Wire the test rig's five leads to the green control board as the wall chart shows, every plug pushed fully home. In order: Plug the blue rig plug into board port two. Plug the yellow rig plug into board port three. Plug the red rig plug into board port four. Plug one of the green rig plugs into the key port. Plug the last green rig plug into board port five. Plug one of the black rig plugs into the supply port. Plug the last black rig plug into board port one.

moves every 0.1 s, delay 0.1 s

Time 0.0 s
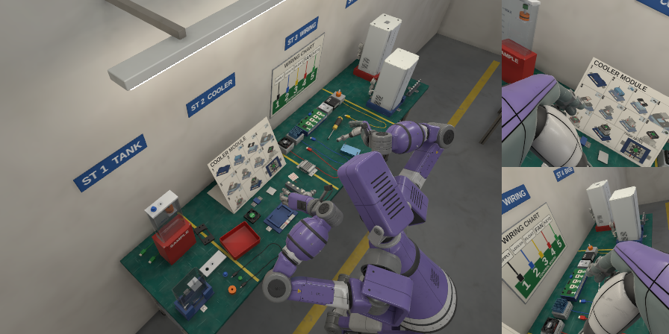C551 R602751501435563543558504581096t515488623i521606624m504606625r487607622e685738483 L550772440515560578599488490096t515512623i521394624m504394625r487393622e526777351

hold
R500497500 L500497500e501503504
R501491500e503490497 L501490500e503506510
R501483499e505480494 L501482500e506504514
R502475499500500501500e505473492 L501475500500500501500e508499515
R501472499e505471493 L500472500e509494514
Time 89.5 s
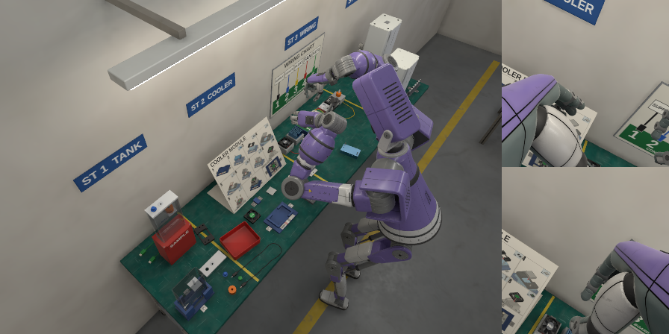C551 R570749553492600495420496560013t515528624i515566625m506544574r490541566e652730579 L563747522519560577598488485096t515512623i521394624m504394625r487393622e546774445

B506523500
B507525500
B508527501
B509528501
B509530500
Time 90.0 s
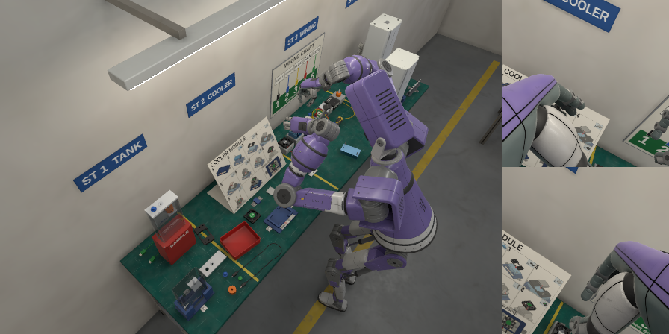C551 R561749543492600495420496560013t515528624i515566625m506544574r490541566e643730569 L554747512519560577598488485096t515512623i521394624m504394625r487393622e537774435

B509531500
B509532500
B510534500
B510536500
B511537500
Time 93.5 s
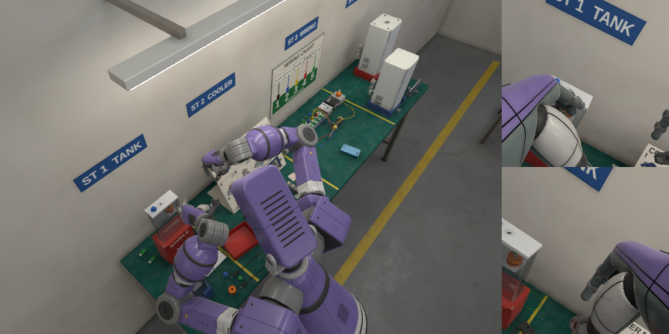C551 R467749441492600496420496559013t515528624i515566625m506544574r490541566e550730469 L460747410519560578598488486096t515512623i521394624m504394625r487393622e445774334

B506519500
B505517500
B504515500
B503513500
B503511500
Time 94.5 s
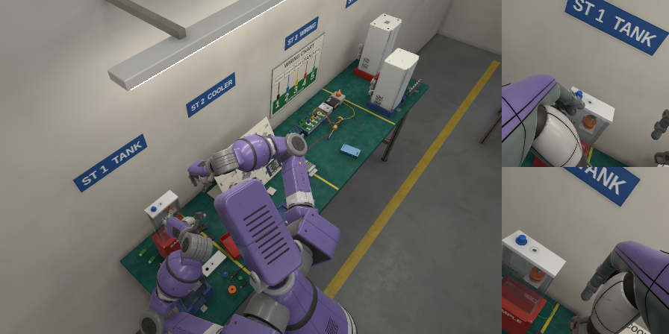C551 R458749430492600495420496559013t515528624i515566625m506544574r490541566e540730458 L451748399519560578598488486096t515512623i521394624m504394625r487393622e435774323

B501501500
B501502500
B501504500
B501504500
B501505500
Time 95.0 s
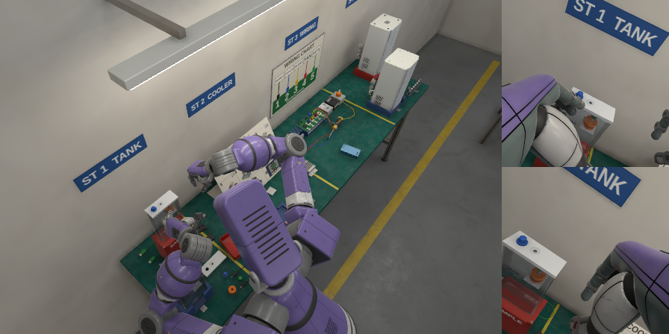C551 R457749430492600495419496559013t515528624i515566625m506544574r490541566e539730457 L450748398518560578598488486096t515512623i521394624m504394625r487393622e434774322

B502506500
B502507500
B502507500
B502507500
B503508500
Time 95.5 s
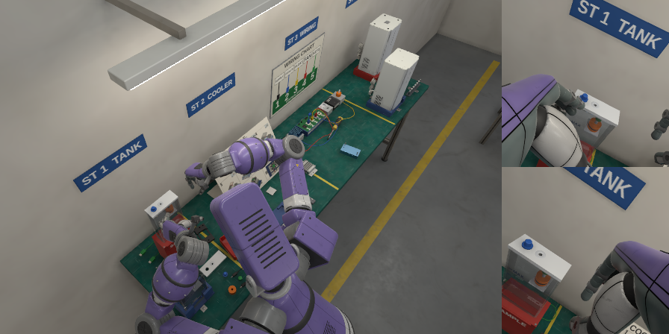C551 R455749427492600495419496559013t515528624i515566625m506544574r490541566e537730454 L448748396519560578598488486096t515512623i521394624m504394625r487393622e432774320

B503509500
B503510500
B503511500
B503511500
B503510500
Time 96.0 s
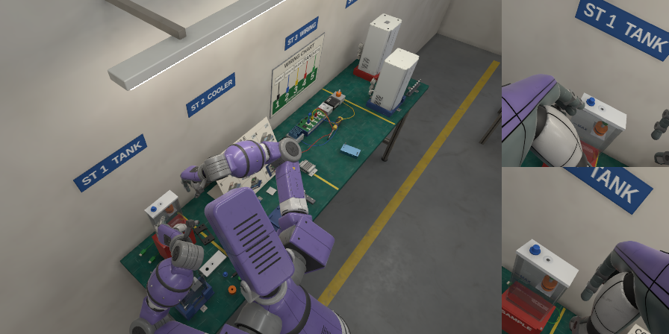C551 R451749423492600495419496559013t515528624i515566625m506544574r490541566e533730450 L444747392518560578598488486096t515512623i521394624m504394625r487393622e428774316

B503510500
B503510500
B503511500
B503511500
B503511500
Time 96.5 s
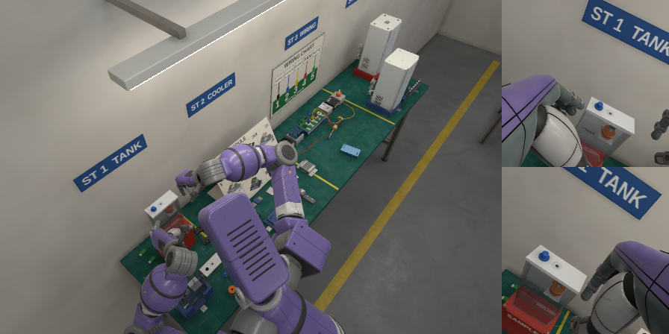C551 R447749419492600495419496559013t515528624i515566625m506544574r490541566e529730446 L440748388518560578598488486096t515512623i521394624m504394625r487393622e424774311

B503510500
B503510500
B503510500
B503510500
B502509500
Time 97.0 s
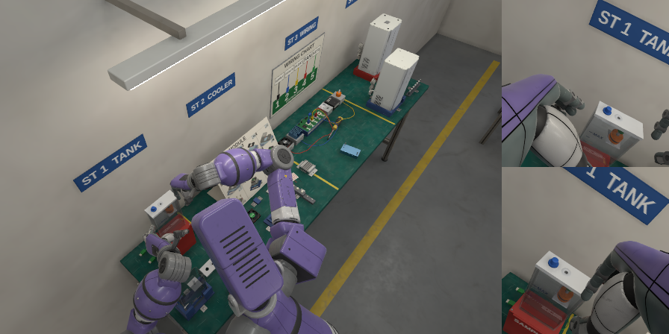C551 R444749415492600495420496559013t515528624i515566625m506544574r490541566e526730442 L437748384518560578598488486096t515512623i521394624m504394625r487393622e420774307

B502508500
B502507500
B502506500
B502506500
B502505500
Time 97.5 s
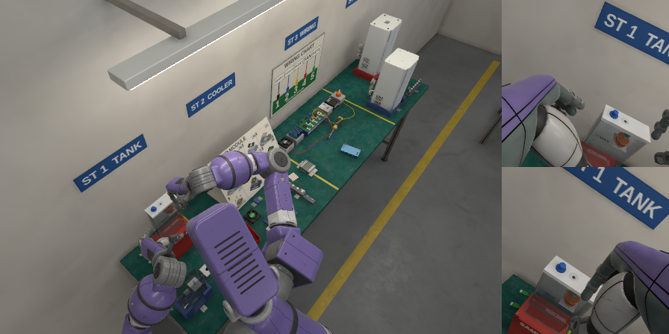C551 R441749412492600495420496559013t515528624i515566625m506544574r490541566e523730439 L434748381518560578598488486096t515512623i521394624m504394625r487393622e418774305

B501504500
B501503500
B501502500
hold
hold
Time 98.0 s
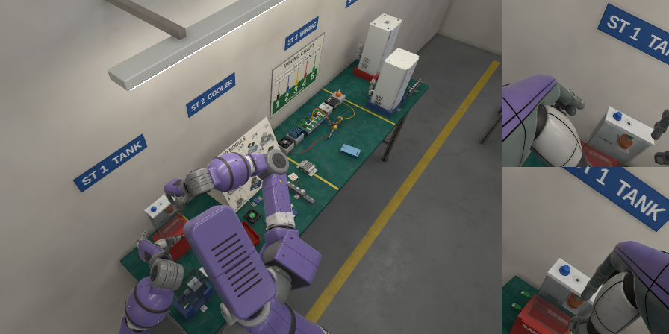C551 R440749410492600495420496559013t515528624i515566625m506544574r490541566e522730438 L433747379518560578598488486096t515512623i521394624m504394625r487393622e417774303

hold
hold
hold
hold
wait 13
B499503500
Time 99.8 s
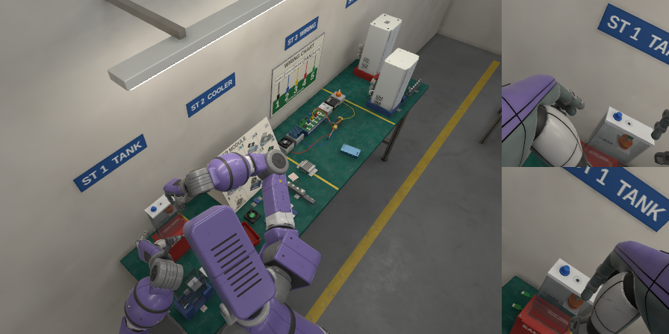C551 R440749411492600495420496559013t515528624i515566625m506544574r490541566e522730438 L433748380518560578598488486096t515512623i521394624m504394625r487393622e417774304

B497509500
B495517500
B492525500
B491530501
B490532501
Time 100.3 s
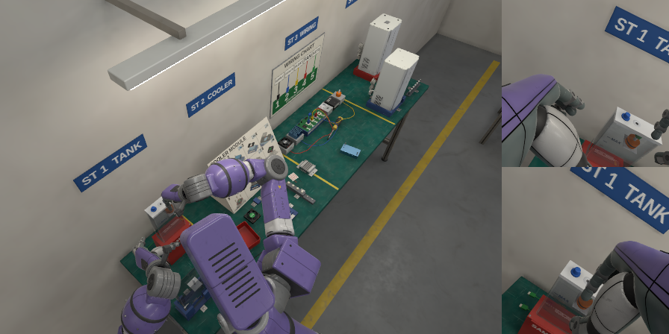C551 R438749401492600495419496559013t515528624i515566625m506544574r490541566e520730429 L431748370518560578598488486096t515512623i521394624m504394625r487393622e415774294

B490533501
B491530500
B492524500
B494517500
B497508500
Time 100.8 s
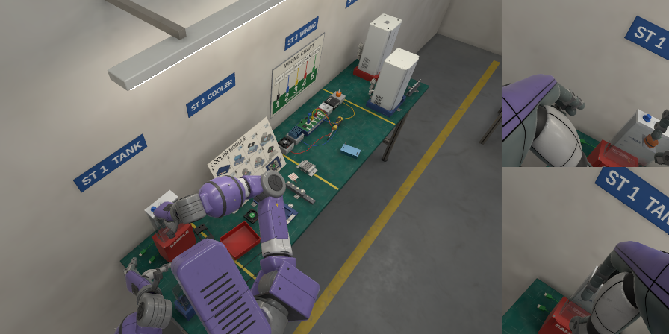C551 R436749385492600496419496559013t515528624i515566625m506544574r490541566e518730414 L429747354518560578598488486096t515512623i521394624m504394625r487393622e413774279

B501504500
B505506500
B509513500
B513521501
B516527501
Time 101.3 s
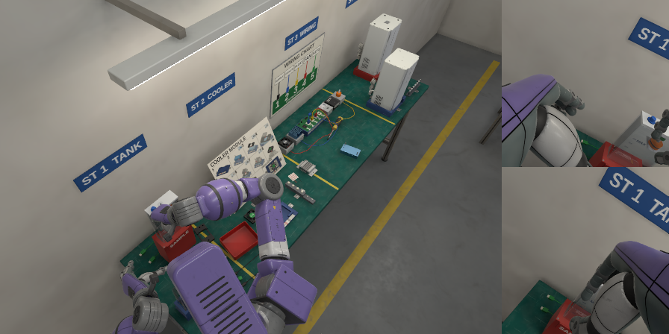C551 R431749383492600495419496559013t515528624i515566625m506544574r490541566e513730410 L424747352518560578598488486096t515512623i521394624m504394625r487393622e408774275

B518531501
B520534500
B522536500
B522536500
B521535501
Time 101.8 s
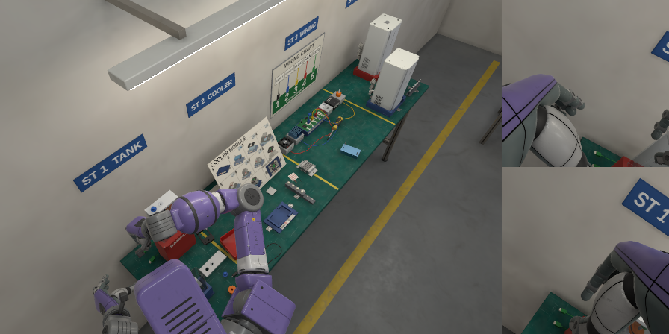C551 R413749371492600495419496559013t515528624i515566625m506544574r490541566e496730399 L406748340518560578598488486096t515512623i521394624m504394625r487393622e391774264

B520534501
B518530500
B516525500
B513520500
B509515501
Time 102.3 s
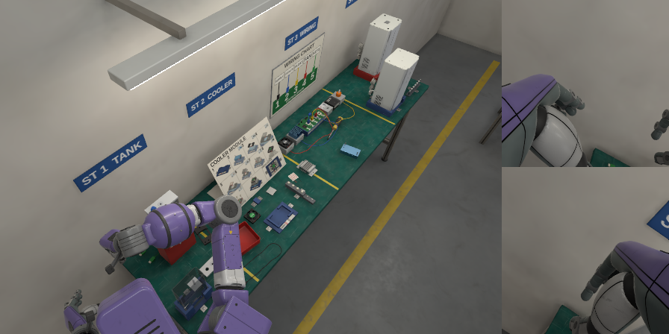C551 R398749361492600495419496559013t515528624i515566625m506544574r490541566e481730390 L392748330518560578598488486096t515512623i521394624m504394625r487393622e376774254

B504508500
hold
hold
hold
hold
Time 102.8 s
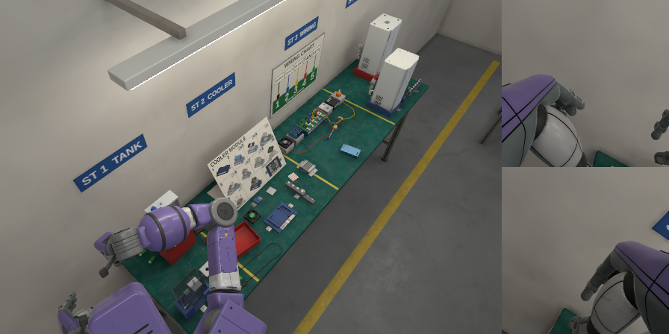C551 R397749361492600495419496559013t515528624i515566625m506544574r490541566e479730388 L390747329518560578598488486096t515512623i521394624m504394625r487393622e375774253

hold
hold
hold
R500502502t500499500i500501500
R499511508502500499500t500498500i500502500
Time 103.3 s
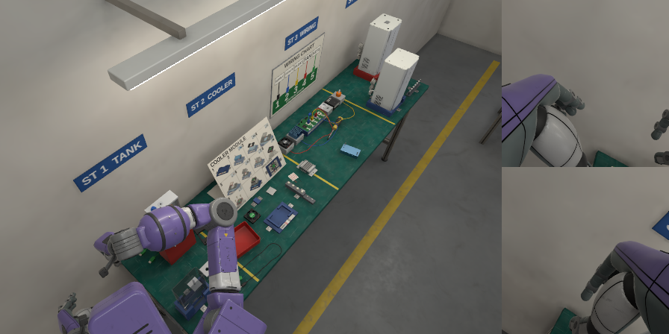C551 R397749360492600495419496559013t515527624i515567625m506544574r490541566e479730388 L390747329518560578598488486096t515512623i521394624m504394625r487393622e375774253

R498522516503500497500
R497534523505500495500i500501500
R495542529506500495500
R495546530506500495500
R496546529506500495500
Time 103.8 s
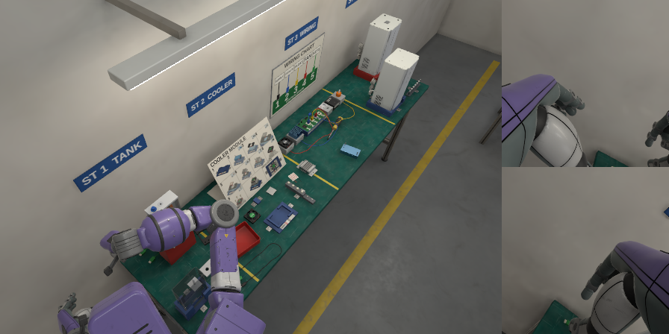C551 R395764371498600503419497558015t515526624i515568625m506544574r490541566e481735390 L390748329518560578598488486096t515512623i521394624m504394625r487393622e375774253

R496548528506500495500e503513502
R496548528506500496500
R497547527506500496500
R497548525506500496500
R496550525505500496500
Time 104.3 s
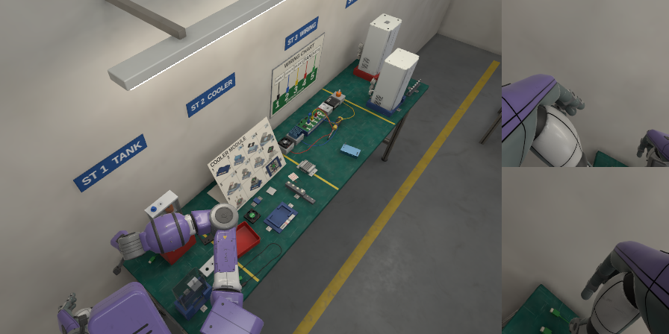C551 R394792387508599514419499558015t515526624i515568625m506544574r490541566e482745391 L390747329518560578598488486096t515512623i521394624m504394625r487393622e375774253

R496549524505500496500
R496551524505500496500e492513500
R496549523505500497500e489512499
R496549523505500497500e487514498
R497549522505500496500e485516497
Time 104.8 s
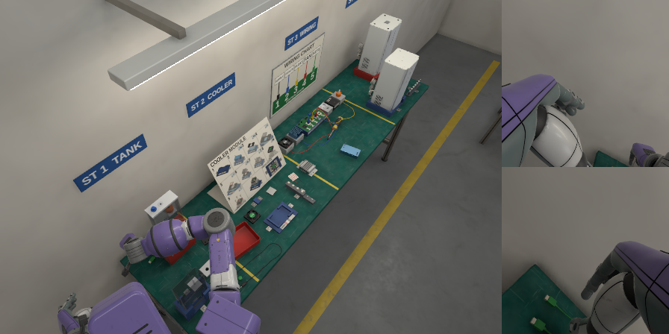C551 R392817400516596522419500558015t515526624i515568625m506544574r490541566e477753391 L390747329518560578598488486096t515512623i521394624m504394625r487393622e375774253

R497549520505500497500e485517497
R497548518504500498500
R499544512503500499500
R500539506
R500533502
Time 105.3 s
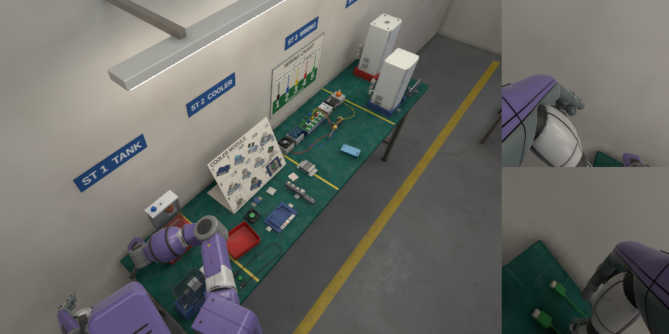C551 R391841408520594528418500558015t515526624i515568625m506544574r490541566e469762389 L390747329518560578598488486096t515512623i521394624m504394625r487393622e375774253

R500525501
R500515501500500500500
hold
hold
hold
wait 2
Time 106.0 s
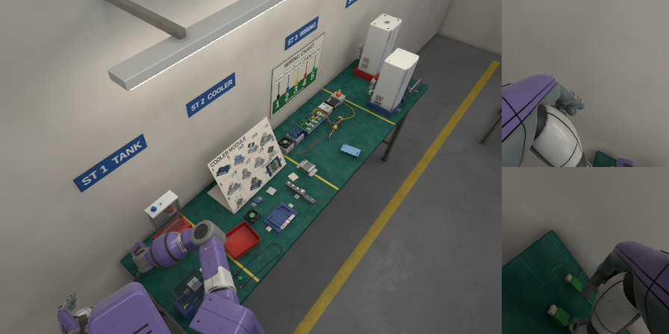C551 R392848408520594528419500558015t515526624i515568625m506544574r490541566e468765388 L390748329518560578598488486096t515512623i521394624m504394625r487393622e375774253

R501500500
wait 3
R502509502
R503518503e496505497
R503522504500499500500
R501517503
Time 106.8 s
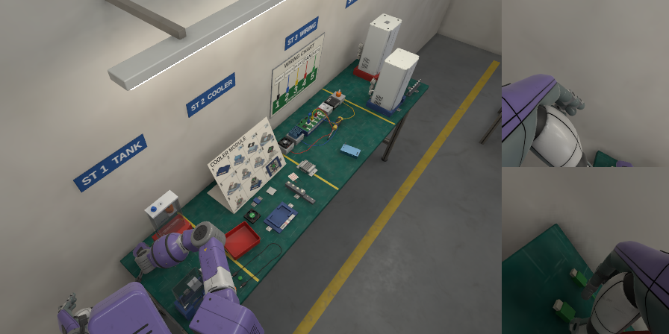C551 R392853410520594528418500558015t515526624i515568626m506544574r490541566e467767387 L390747329518560578598488486096t515512623i521394624m504394625r487393622e375774253

R503516503
R502512503
R502508502
hold
hold
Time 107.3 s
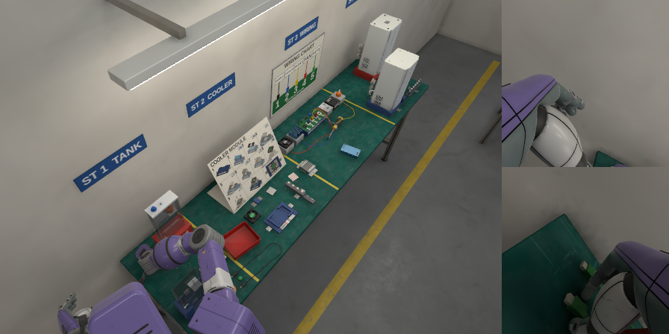C551 R393859411520594528418500557015t515526624i515568625m506544574r490541566e466770386 L390747329518560578598488486096t515512623i521394624m504394625r487393622e375774253

Rt500504500i500495500
hold
Rt500504500
Rt500504500i501493499
hold
Rt500503501i501494500
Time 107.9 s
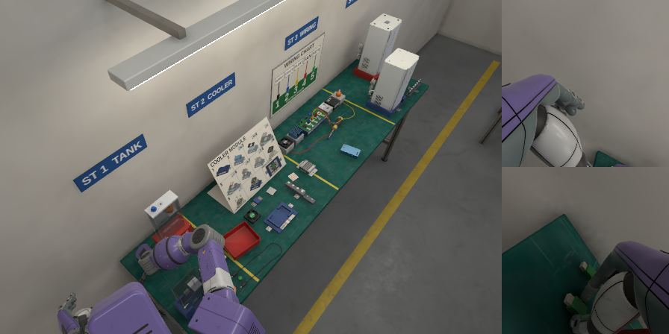C551 R393859411519594528418500557008t515531624i515564626m506544574r490541566e466770386 L390748329518560578598488486096t515512623i521394624m504394625r487393622e375774253

Rt499503500i500495500
Rt499504500i500494500
Rt500502499i501496499
Rt501507498i502491497m500500499r500500499
Rt502514495i503485494m500500497r500500497
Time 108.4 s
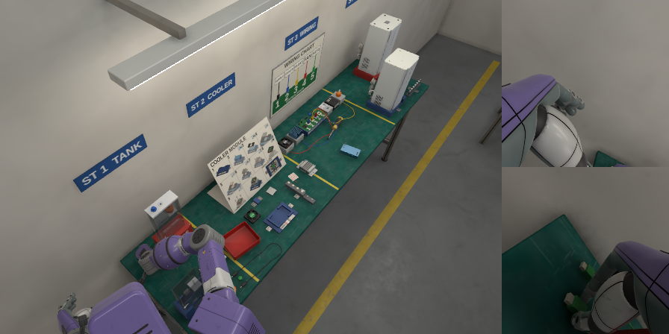C551 R393858411519594528418500557005t515533625i515561626m506544574r490541566e466770386 L390748329518560578598488486096t515512623i521394624m504394625r487393622e375774253

Rt502518494i503481493
Rm500500497r500500497
Rm500500497r500500497
Rm500500497
Rm500500497r500501497
